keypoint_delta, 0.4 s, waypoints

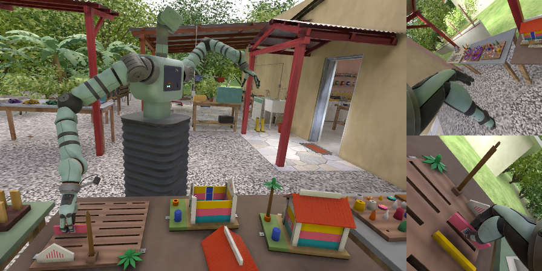R -419 524 603, -1 100 0, 17 0 -99, 2, tips 13 32 104, 17 46 106, 3 47 106. L 304 48 1384, 0 100 0, -93 0 38, 81, tips 13 10 103, 18 -89 104, 3 -90 105. Base. Camera 1280, 2 27 96, 100 -6 0

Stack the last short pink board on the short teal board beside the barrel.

R556471520497501495504501507t501512496i499491497m500496499 L501500500499500500499501500 B500500500
